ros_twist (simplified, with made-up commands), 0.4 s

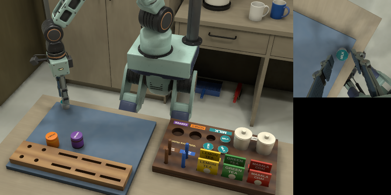R 358 -275 75, 0 0 -100, -77 -64 0, 51. Base. Camera 1372 365 965, -76 -23 -61, -29 96 0

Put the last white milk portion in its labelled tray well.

twist: {linear: {x: -0.001, y: 0.000, z: -0.034}, angular: {x: 0.00, y: 0.00, z: 0.00}}
gripper: {position: 0.051}
cmd_vel: {linear: {x: 0.000, y: 0.000}, angular: {z: 0.000}}
